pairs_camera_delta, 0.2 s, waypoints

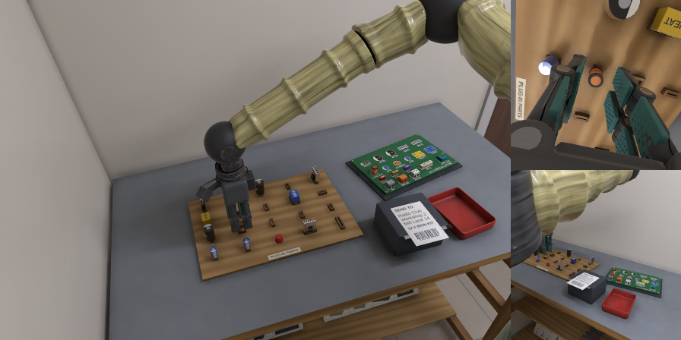R -40 116 946, 10 75 66, -25 -62 74, 34. Base. Camera 766, -9 -75 -65

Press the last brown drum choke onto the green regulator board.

position x=+0 y=+1 z=+1 rotation rx=+0.0 ry=-0.2 rz=+0.1 | base forward=+0 left=+0 turn_left=+0.0
